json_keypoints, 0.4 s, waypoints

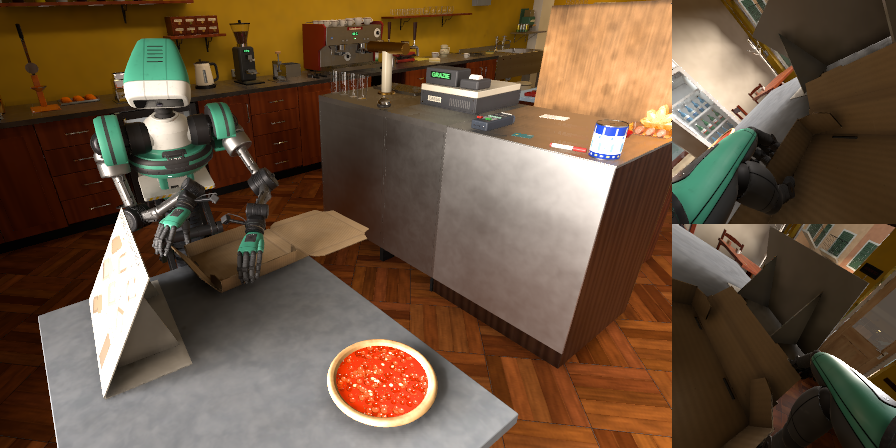R 476 -91 828, 21 -21 -95, 66 -69 30, 96, tips 15 -12 123, 20 107 124, 4 107 125, -13 107 121, -28 104 102. L 709 73 797, 30 -18 -94, -81 47 -35, 28, tips 16 -37 120, 21 -76 125, 4 -83 124, -13 -86 122, -28 -88 109. Base. Camera 1814 -181 1532, -79 41 -46, 47 88 -3
{"right": {"points": [450.4, -64.9, 942.4, 437.4, -50.8, 810.5, 514.1, -130.5, 845.3], "thumb": [15.1, -12.1, 122.8], "index": [20.0, 107.1, 123.6], "middle": [3.8, 106.6, 125.2], "ring": [-12.9, 107.2, 121.4], "little": [-28.1, 104.4, 102.2]}, "left": {"points": [672.8, 93.9, 909.8, 689.3, 84.0, 788.9, 727.8, 61.4, 805.4], "thumb": [16.2, -37.1, 120.4], "index": [20.6, -76.2, 125.2], "middle": [4.0, -83.3, 124.5], "ring": [-12.6, -85.7, 121.9], "little": [-27.6, -88.0, 109.2]}, "base": [0.0, 0.0, 0.000]}

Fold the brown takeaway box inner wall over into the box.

{"right": {"points": [469.9, -51.6, 942.6, 457.5, -38.6, 810.6, 534.4, -117.7, 846.5], "thumb": [15.2, -12.0, 122.8], "index": [22.0, 105.1, 124.6], "middle": [4.0, 106.3, 125.9], "ring": [-12.6, 106.7, 121.6]}, "left": {"points": [659.5, 103.8, 901.8, 676.3, 91.5, 779.2, 724.5, 57.1, 806.6], "thumb": [15.0, -16.1, 124.5], "index": [21.4, -75.3, 125.4], "middle": [4.0, -75.8, 125.1], "ring": [-12.6, -76.2, 121.9], "little": [-28.0, -81.4, 109.3]}, "base": [-0.2, 0.1, 0.000]}
